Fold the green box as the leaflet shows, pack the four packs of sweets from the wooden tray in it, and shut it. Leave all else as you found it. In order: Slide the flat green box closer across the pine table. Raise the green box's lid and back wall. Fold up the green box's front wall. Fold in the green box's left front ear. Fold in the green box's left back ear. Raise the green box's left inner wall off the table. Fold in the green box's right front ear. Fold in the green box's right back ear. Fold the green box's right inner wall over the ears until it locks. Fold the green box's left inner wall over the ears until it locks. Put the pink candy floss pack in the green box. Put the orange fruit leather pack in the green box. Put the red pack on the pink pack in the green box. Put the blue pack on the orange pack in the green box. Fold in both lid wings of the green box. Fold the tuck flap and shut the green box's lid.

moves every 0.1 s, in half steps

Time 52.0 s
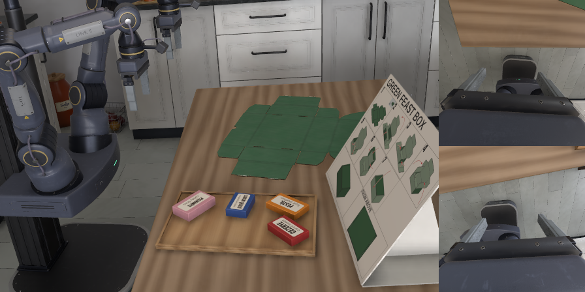C527 R434630592500600500484500401110e358583576 L453620670500600500484500401110e391582714

R498498502 L498498502
R498494502 L498494502
R498484500e500486500 L498484500e500486500
R498470500e500468500 L498470500e500468500
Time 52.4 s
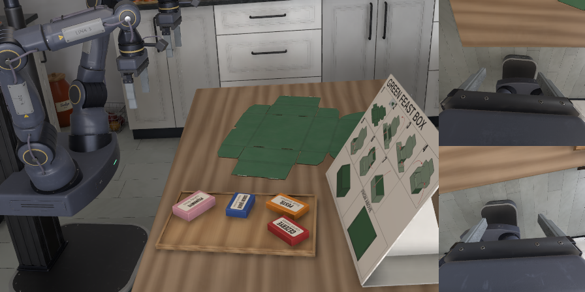C527 R434627592500600500484500401110e358582576 L453618670500600500484500401110e391581714

R498458502e500458500 L498458500e500458500
R498448502e502458500 L498450502e502458498
R498448500e502458500 L498448502e503458496
R498452500e502458500 L498452502e502458498
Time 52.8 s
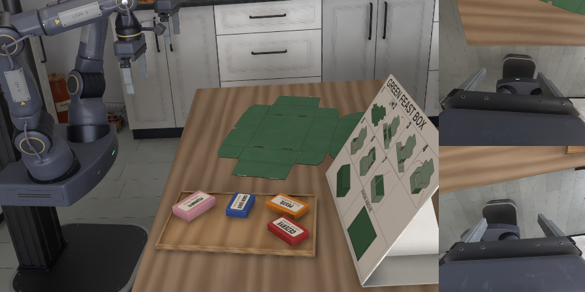C527 R434617592500600500484500401110e358572576 L453607670500600500484500401110e391572713

R498458502e502460500 L498458500e502460498
R500458502e502458500 L500458500e502458498
R500458500e502458500 L498458500e500458500
R498458500e500458500 L498458502e500458500
